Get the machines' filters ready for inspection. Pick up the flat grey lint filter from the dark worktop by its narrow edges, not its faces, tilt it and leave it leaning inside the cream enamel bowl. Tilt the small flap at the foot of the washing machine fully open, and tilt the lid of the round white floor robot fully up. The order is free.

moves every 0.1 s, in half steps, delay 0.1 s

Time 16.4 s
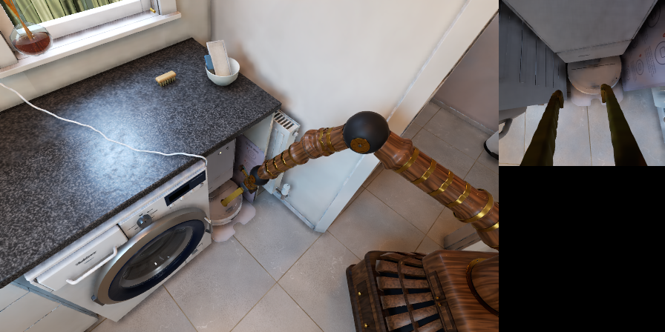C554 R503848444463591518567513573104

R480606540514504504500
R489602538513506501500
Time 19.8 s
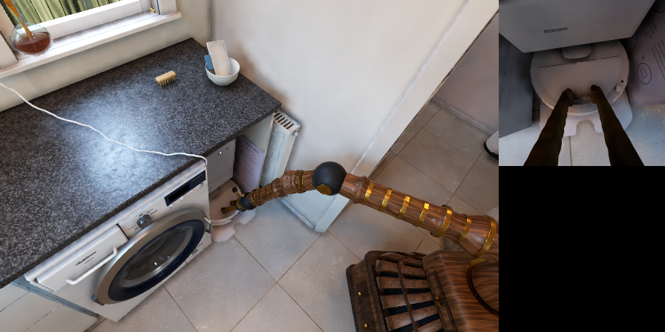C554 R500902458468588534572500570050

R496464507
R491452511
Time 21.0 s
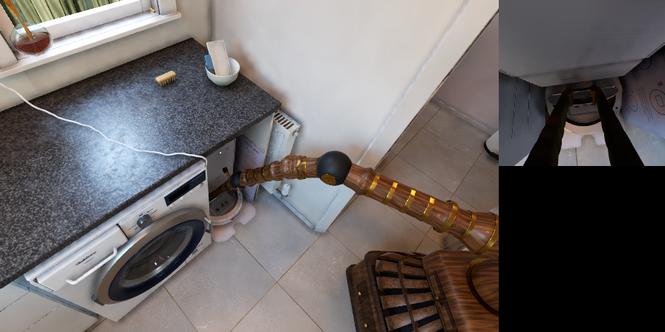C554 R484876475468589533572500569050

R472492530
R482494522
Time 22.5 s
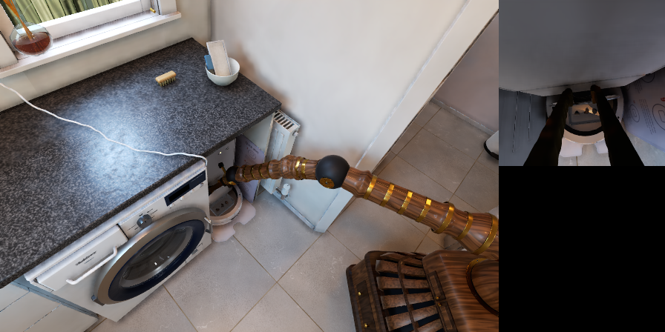C554 R480875479468589533572500570054

R500498500
hold
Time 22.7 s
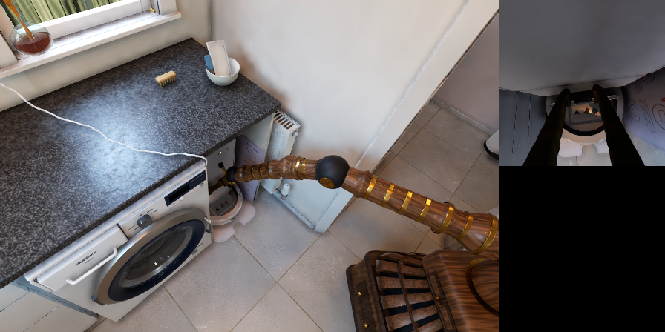C554 R480875479468589533572500570064

R500496500
R499478502503500502500
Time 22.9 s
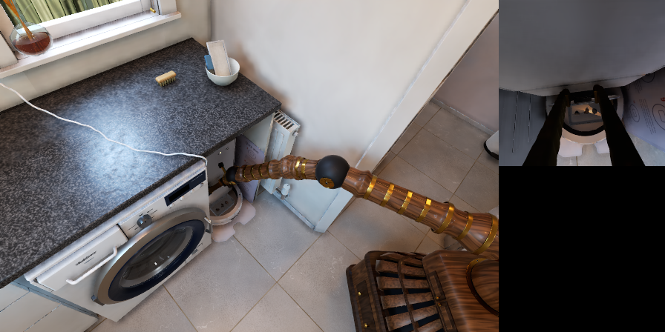C554 R480875479468589533572500570064

R501456503506502506500
R511454490506502506500
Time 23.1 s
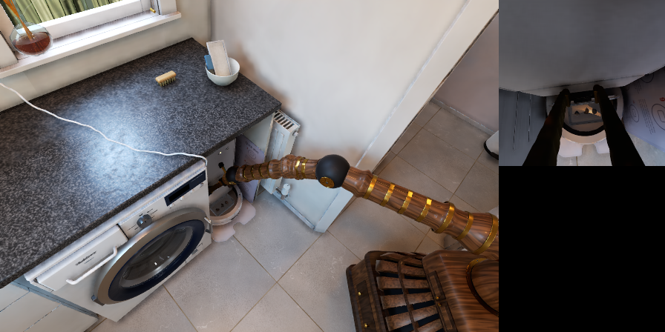C554 R480872480467588535572500569064

R526466474503500502500
R533478466502500501500
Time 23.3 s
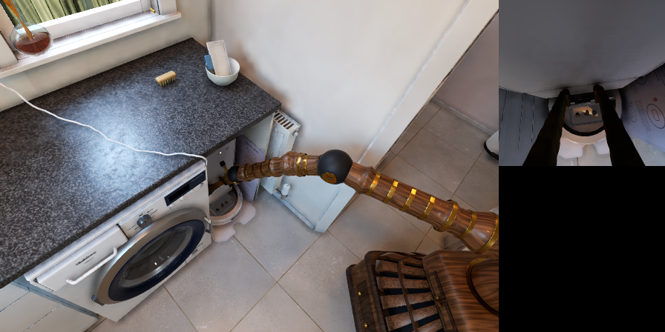C554 R481868479465586536572500569064

R536492464
R539504460
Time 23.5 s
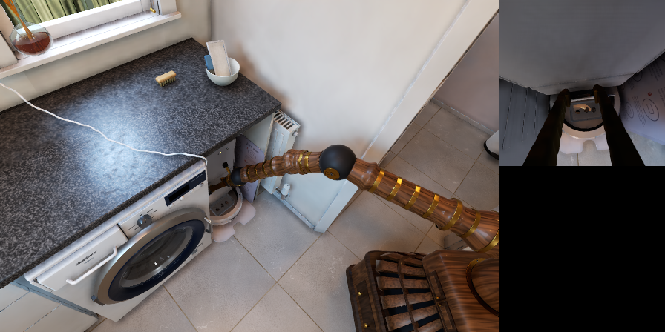C554 R484865475464586537572500569064

R536514464
R527542475
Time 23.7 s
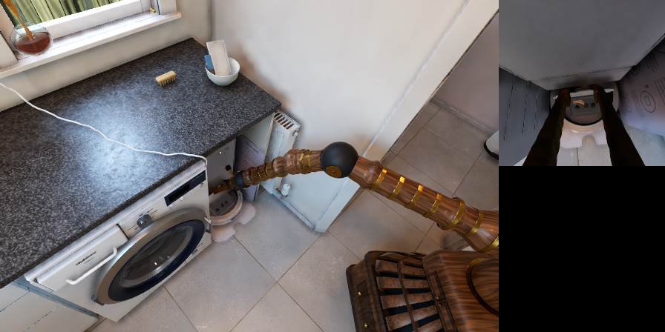C554 R488866471464586537572500569064

R514560490
R495556509500500500500
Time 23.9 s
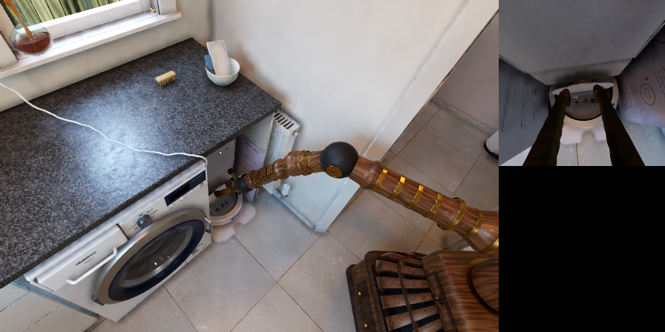C554 R491872468465586537572500569064

R479538522
R474520526
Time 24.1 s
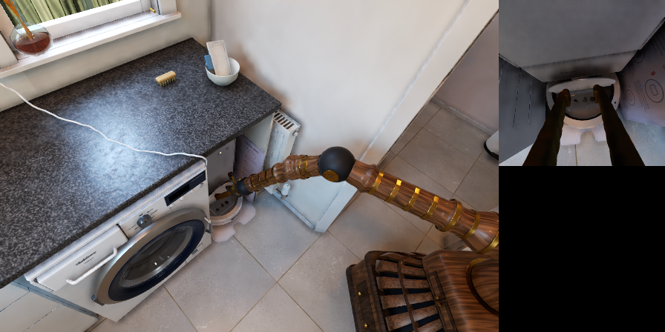C554 R490876469465586537572500569064

R474506524
R477502521
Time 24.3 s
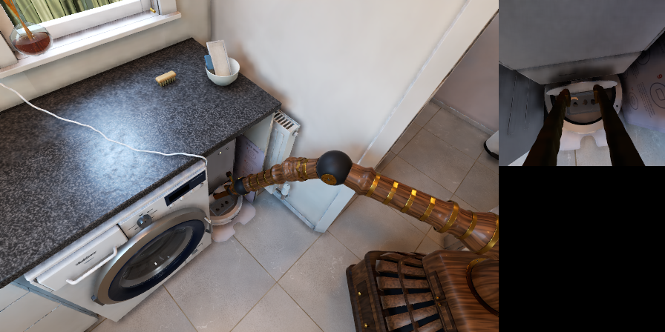C554 R488879471465586537572500569064

R481500519
R488500512
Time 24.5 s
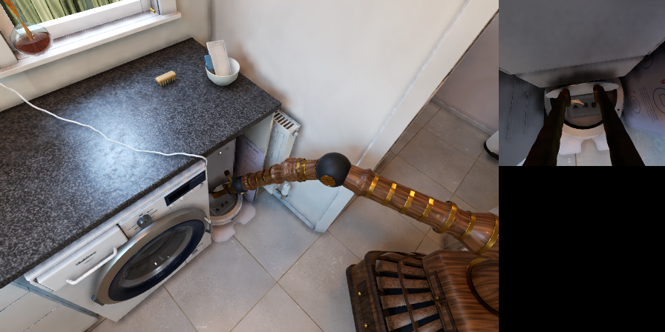C554 R486879474465586537572500569064

hold
hold
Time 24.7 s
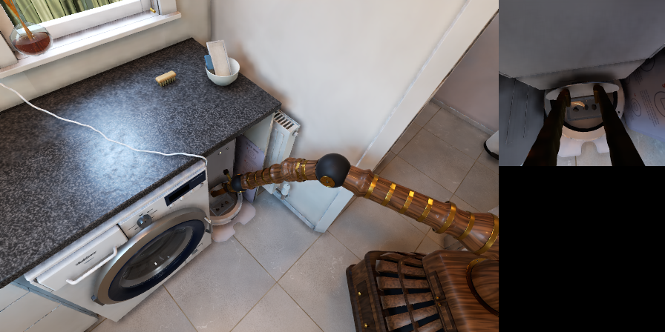C554 R485879475464586537572500569064

R505496480
R516494456
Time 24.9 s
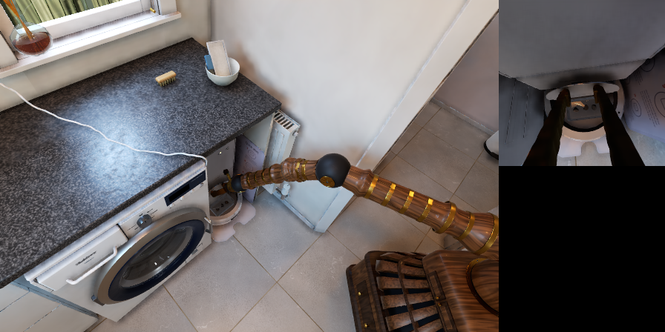C554 R485879475464586537572500569064

R521494440
R523492439
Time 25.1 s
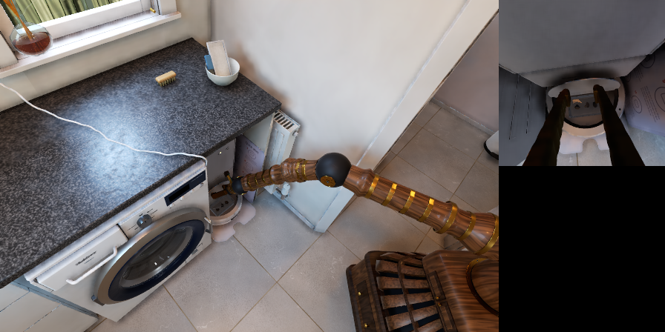C554 R486879468464585537572500569064

R525492436
R524492430
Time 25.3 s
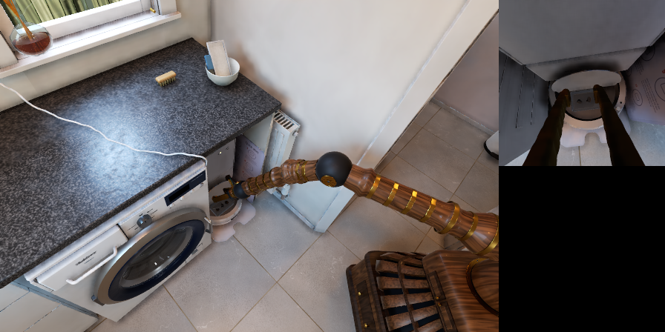C554 R488878463464585537572500569064

R526496424
R524502416
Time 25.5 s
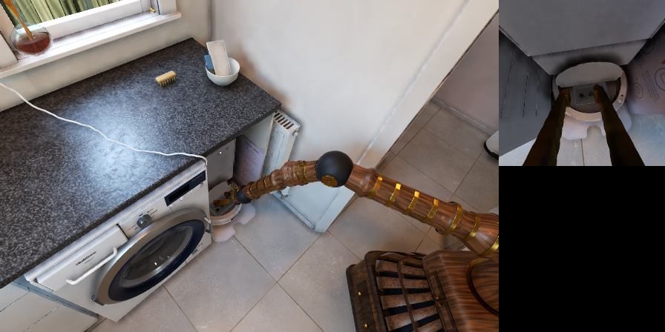C554 R490877456464585537572500569064

R518506406
R517514400
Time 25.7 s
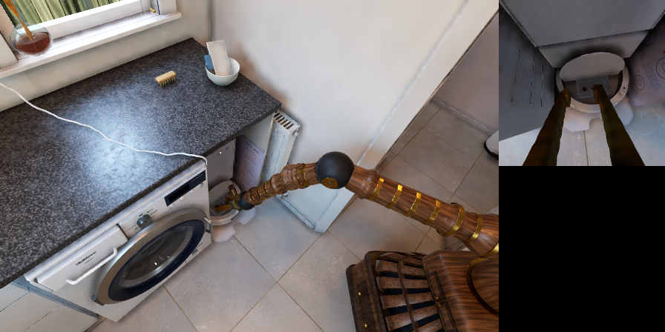C554 R492877447464585538572500569064

R509518398500500500500
R504522399
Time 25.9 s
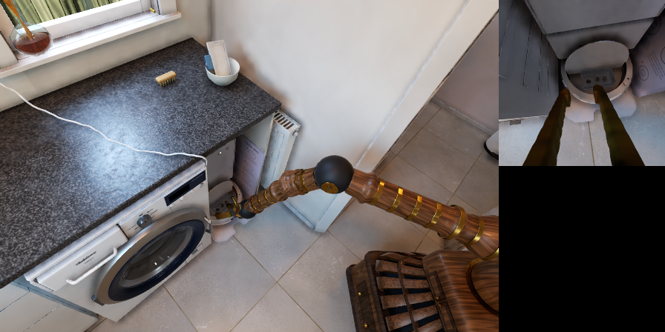C554 R494879436464585538572500569064

R501524400500500500500
R498526400
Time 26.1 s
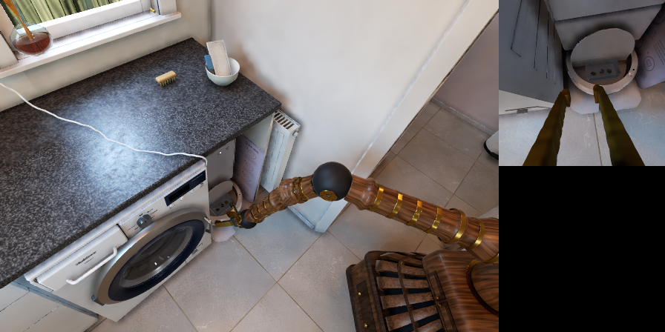C554 R494882421463585538572500569064

R493526401502500501500
R483526402
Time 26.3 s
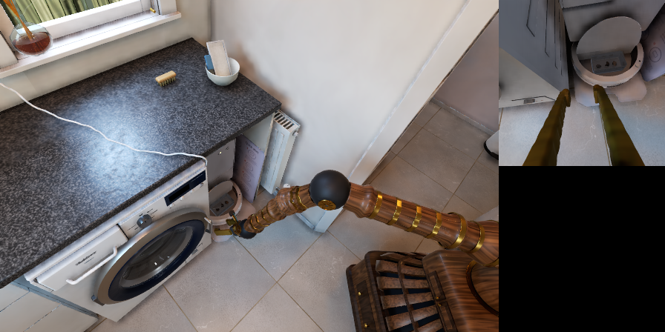C554 R494885411463585538572500569064

R469528406
R455528413
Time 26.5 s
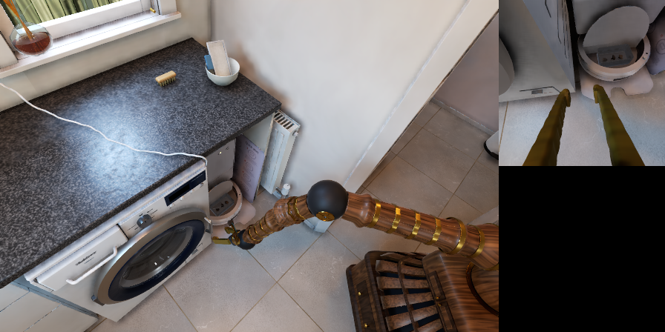C554 R491888400463584539572500569064

R441526421
R432526427501500503500
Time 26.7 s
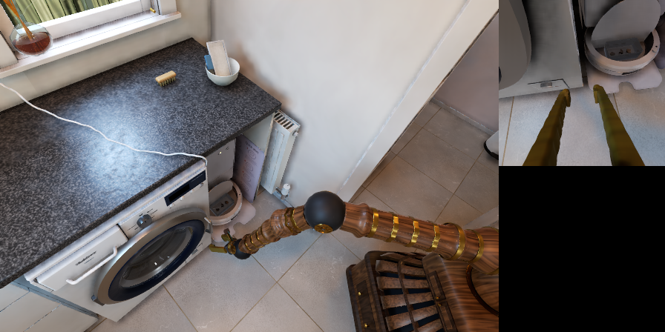C554 R487890392463584539572500569064

R425524430
R426526445
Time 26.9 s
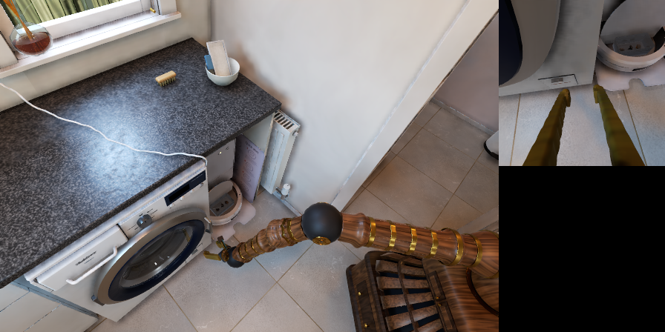C554 R478894382463584540573499569064

R430526473
R441524497
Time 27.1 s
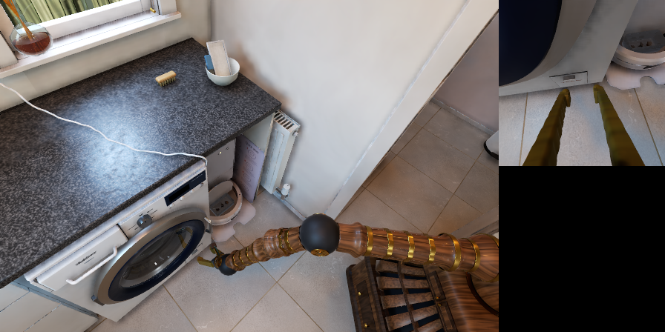C554 R470897377463584540573499569064

R455520517
R465514526
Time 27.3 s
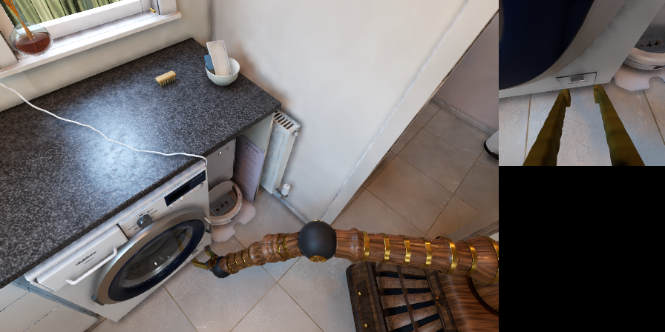C554 R465899377464584540573499569064

R475510525
R482502517
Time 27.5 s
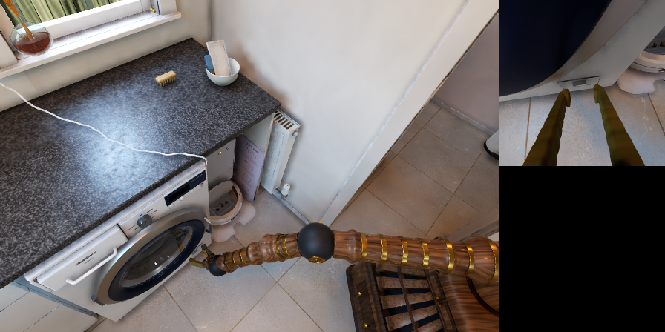C554 R461901380463584539573500569064

R493502507
hold
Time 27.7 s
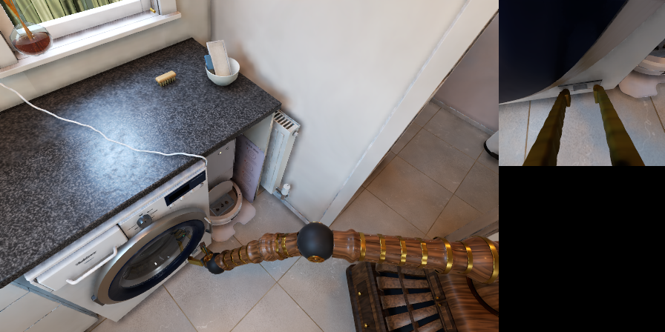C554 R460901382463584539573500569064

hold
hold
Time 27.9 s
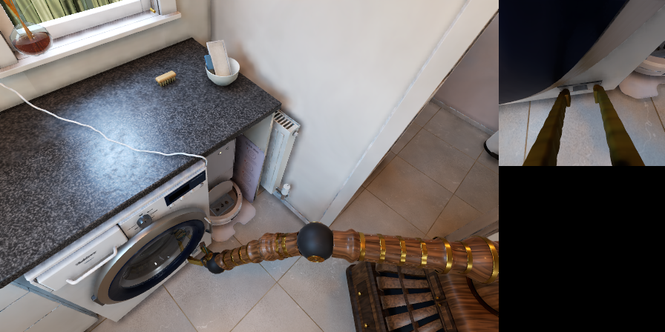C554 R459902382463584539572500569064

R499500502500500500471
hold
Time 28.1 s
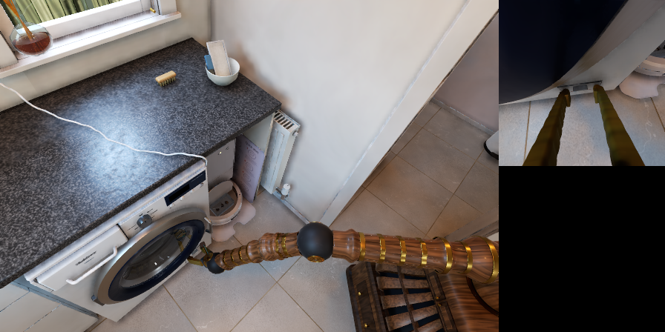C554 R459902382462584539572500569064

R500498500
hold
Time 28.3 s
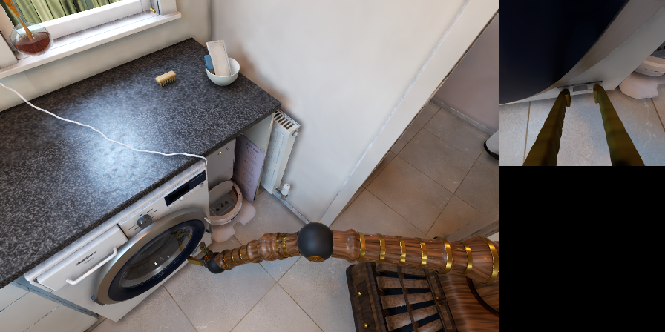C554 R459902382462584539572500569064

hold
hold
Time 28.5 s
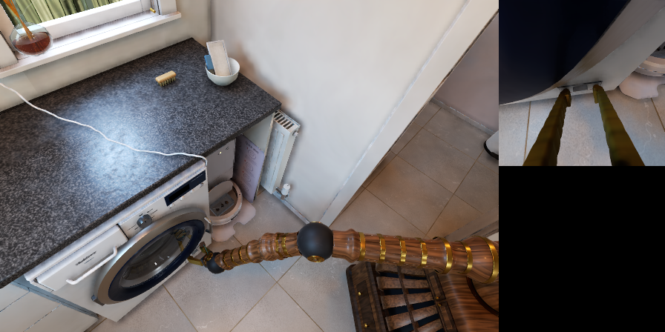C554 R459902382462584539572500569055

hold
hold
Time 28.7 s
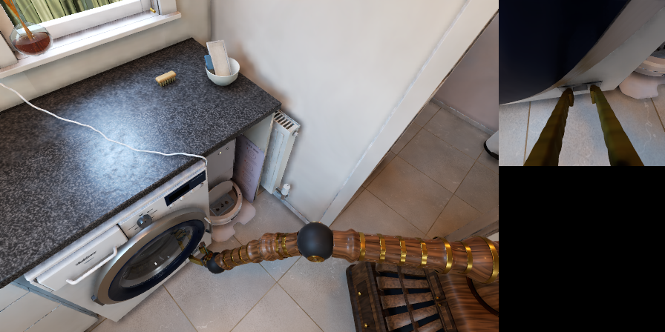C554 R459902382462584539572500569043

hold
hold
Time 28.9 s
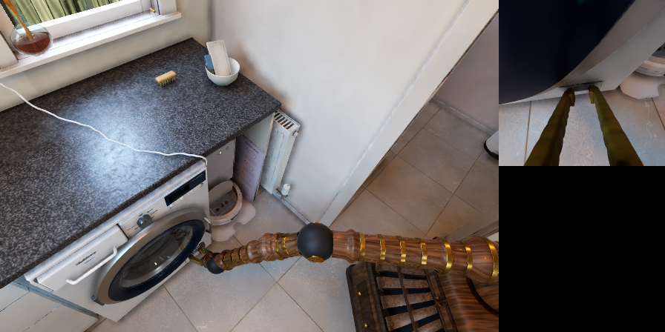C554 R459902381462584539572500569039

R504500500500500500495
R510502495
R517506487
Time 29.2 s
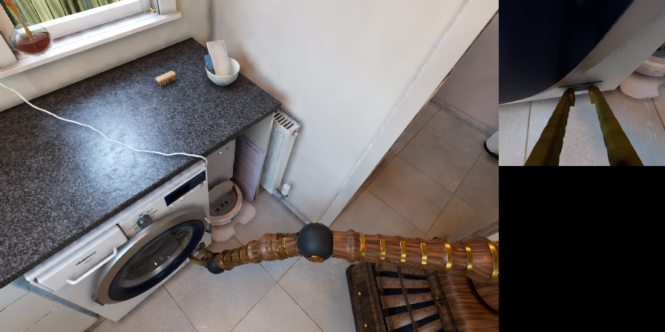C554 R459902381462584539572500569039

R524510480498500496500
R529514476
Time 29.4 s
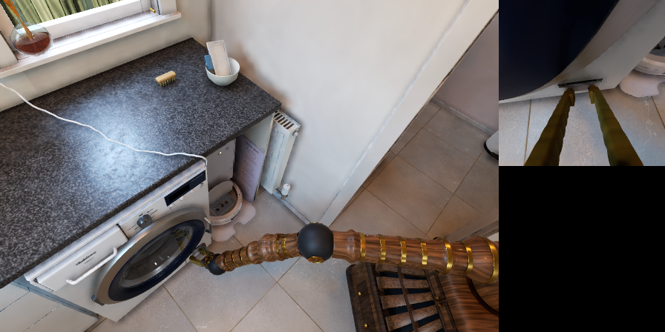C554 R461902379462584539572500569040

R533520473498500496500
R531526472498500496500
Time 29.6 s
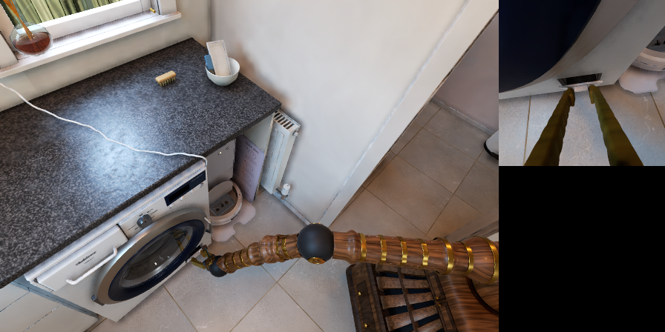C554 R464904376463585538572500570040

R529530476496502495500
R527534479496502495500
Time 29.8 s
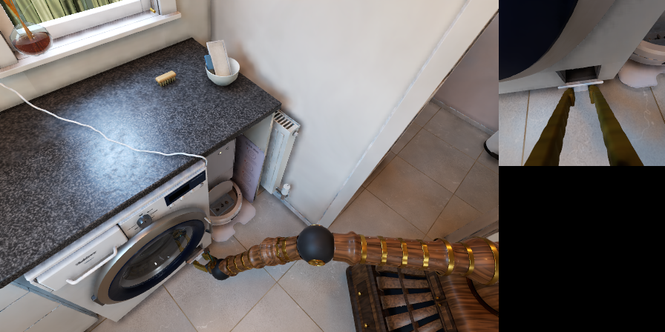C554 R467907373464585537572500570040

R524538480496500495500
R522542483
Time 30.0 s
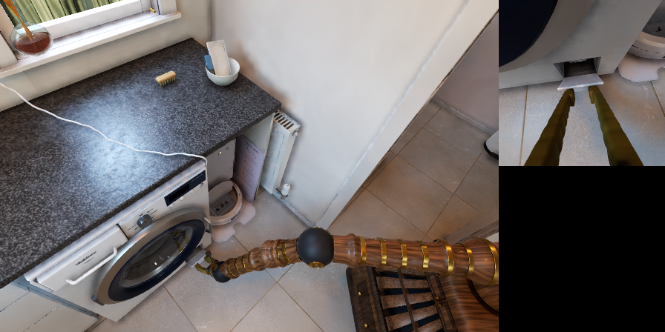C554 R469910371465586536572500569040

R517542487497500498500
R514538492497500498500
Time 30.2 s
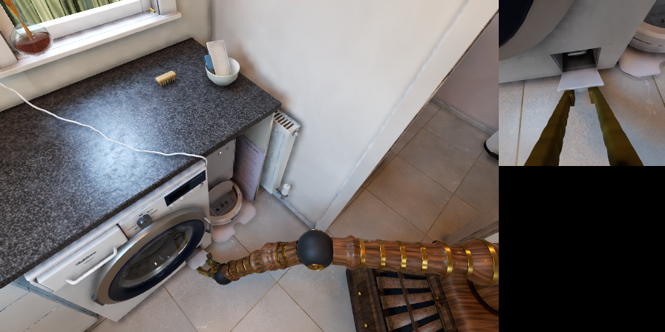C554 R472915368466587535572500570040

R510532495
R508524498498500496500
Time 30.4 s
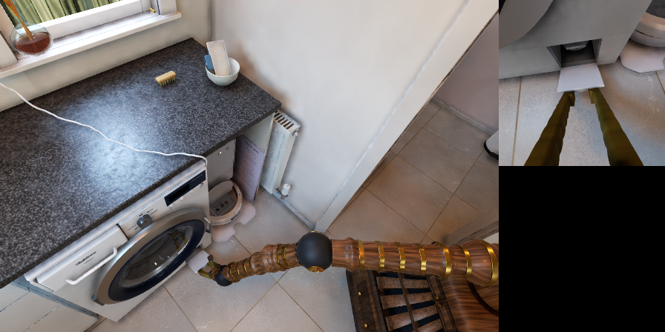C554 R473918367466588535572500570040

R504512500
R502504504
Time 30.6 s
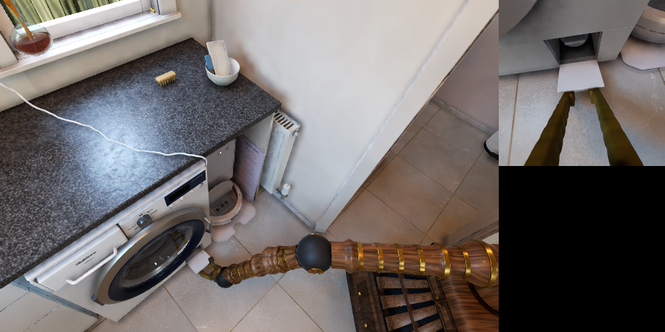C554 R473921367467588535572500570040

R502504504500500500500
hold
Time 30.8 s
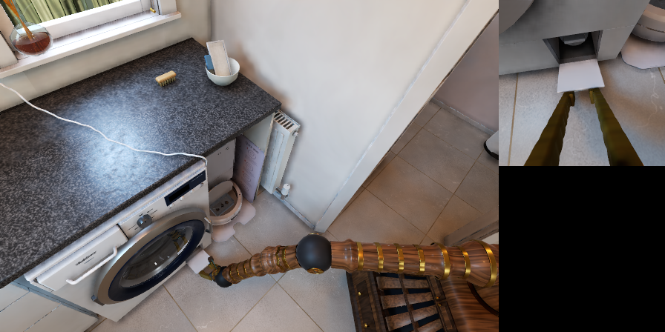C554 R473921366467588534572500569039

hold
hold
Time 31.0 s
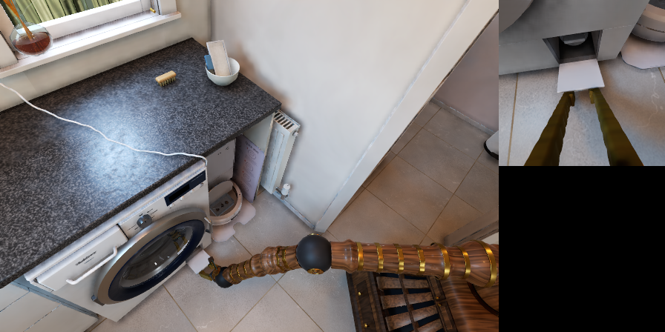C554 R473922366467588534572500569039

R502502504498500499540
R502506504498500499540
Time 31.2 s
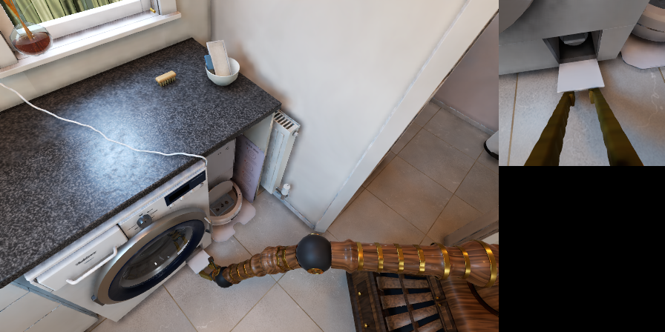C554 R473921366467588534572500569039

R502508504498500499540
R502508504498500499540
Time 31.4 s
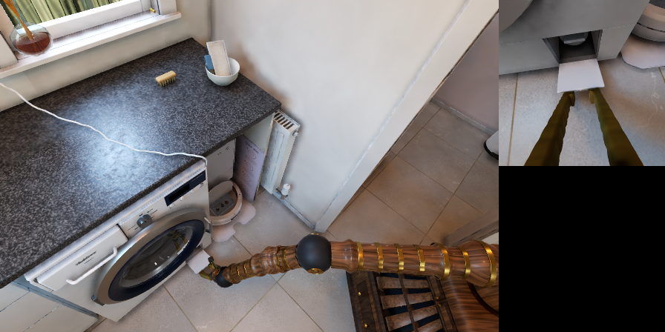C554 R474922366467588534572500570039

R502508504499500497540
R502506501498500499540
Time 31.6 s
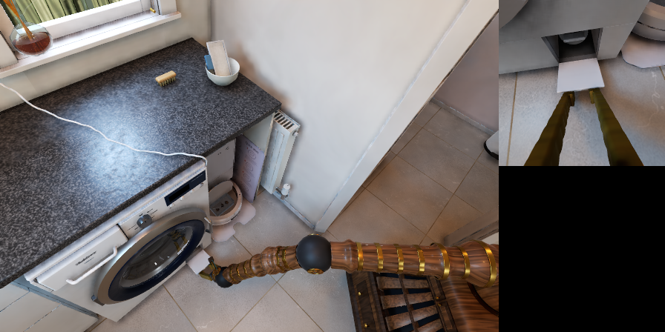C554 R474923366467588534572500569043

R508502495500500500540
R518498490500500500540
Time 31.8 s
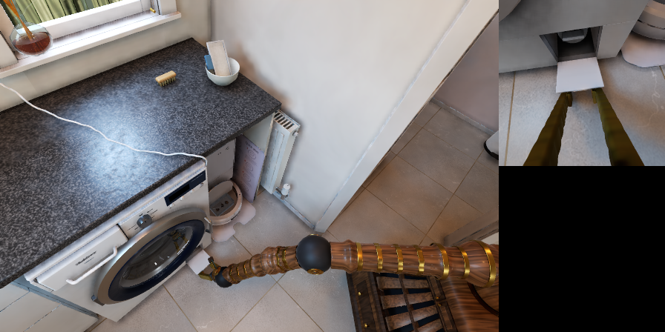C554 R474924367468588534572500569063

R527494486500500500540
R534486486500498500533
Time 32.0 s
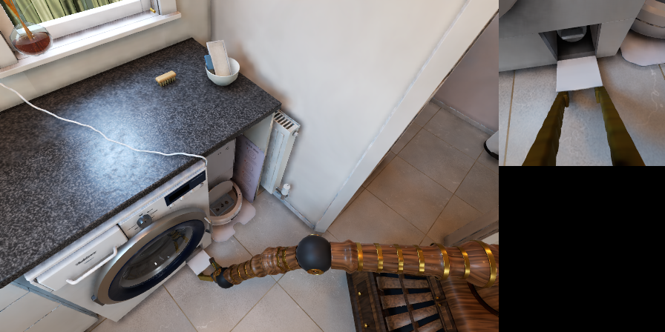C554 R477923365467588534572500569082

R536462494498496499500
R535436505499494497500
